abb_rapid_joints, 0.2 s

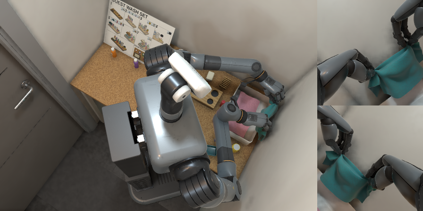R joints 28 14 -75 81 -38 -97 107, 532 -13 197, 51 -27 -82, 73 -38 57, 0, tips 9 40 122, 24 52 124, 6 60 127, -13 49 121. L joints 21 27 -22 82 90 -39 -62, 639 87 194, 32 -47 -82, -48 67 -57, 0, tips 22 -45 122, 25 -59 126, 6 -52 123, -13 -49 121. Torso joints 855. Base. Camera -51 -244 1408, 9 35 -93, 97 -25 0
T_ROB_R: MoveAbsJ [28.3,13.7,-75.2,81.5,-38.5,-96.5,107.2], vmax, fine, tool0;
T_ROB_R: g_MoveTo 0.0;
T_ROB_R: Set_thumb [9.4,40.3,121.7];
T_ROB_R: Set_index [23.9,52.0,124.0];
T_ROB_R: Set_middle [5.6,59.7,126.8];
T_ROB_R: Set_ring [-12.7,48.6,121.4];
T_ROB_L: MoveAbsJ [20.5,27.0,-21.8,81.8,89.9,-38.8,-62.3], vmax, fine, tool0;
T_ROB_L: g_MoveTo 0.0;
T_ROB_L: Set_thumb [22.0,-44.7,121.7];
T_ROB_L: Set_index [24.6,-59.4,126.0];
T_ROB_L: Set_middle [5.6,-51.8,123.2];
T_ROB_L: Set_ring [-12.7,-48.7,120.9];
Set_torso [854.5];
Set_base [0.0,0.0,0.0];

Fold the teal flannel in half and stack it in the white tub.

T_ROB_R: MoveAbsJ [28.8,13.3,-76.7,76.8,-41.1,-95.9,110.8], vmax, fine, tool0;
T_ROB_R: Set_thumb [21.2,71.1,106.3];
T_ROB_R: Set_index [23.0,35.4,115.6];
T_ROB_R: Set_middle [5.6,43.7,119.0];
T_ROB_R: Set_ring [-12.8,48.1,121.3];
T_ROB_L: MoveAbsJ [21.1,23.2,-18.6,76.2,95.9,-40.0,-72.7], vmax, fine, tool0;
T_ROB_L: Set_thumb [22.2,-71.0,107.1];
T_ROB_L: Set_index [22.5,-34.4,114.7];
T_ROB_L: Set_middle [5.6,-44.6,119.1];
T_ROB_L: Set_ring [-12.8,-48.6,121.0];
